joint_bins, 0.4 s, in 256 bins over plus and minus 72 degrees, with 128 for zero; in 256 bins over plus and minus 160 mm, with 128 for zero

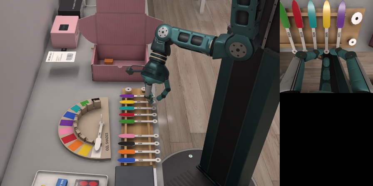R joints 66 -15 102 40 -88 86, 228 -155 45, 0 0 -100, -90 -44 0, 23, tips 0 -19 152, 18 10 152, -17 10 152. Torso joints 812. Base. Camera 869 624 897, -46 -62 -64, -82 58 3

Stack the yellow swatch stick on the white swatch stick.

128 129 121 128 132 124 40 128 128 128 128 128 128 128 128 128 128 128 128 128
